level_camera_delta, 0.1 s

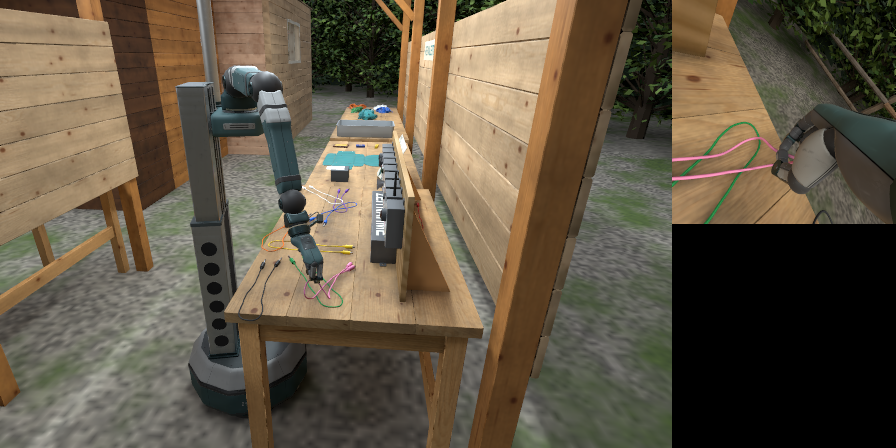R -62 599 974, -1 100 2, 44 2 -90, 0, tips 18 41 107, 19 54 108, 6 45 62. Base. Camera 1509, 0 39 92, 100 -1 0

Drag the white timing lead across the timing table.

R491525486500502500500t500506496i501494497m500500501 B500500500
